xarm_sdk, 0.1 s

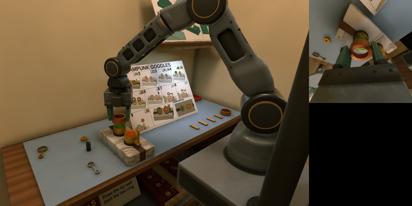R 467 220 972, 0 0 -100, -67 -75 0, 54. Base. Camera -129 553 1291, 71 -60 -36, -64 -77 3
arm.set_servo_cartesian([467.3, 220.2, 972.0, -180.0, 0.1, -41.8])
arm.set_gripper_position(489)
base.move(0.0, 0.0, 0.0)

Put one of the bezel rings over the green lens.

arm.set_servo_cartesian([467.3, 220.3, 966.9, -179.9, 0.1, -41.5])
arm.set_gripper_position(379)
base.move(0.1, 0.0, 0.0)
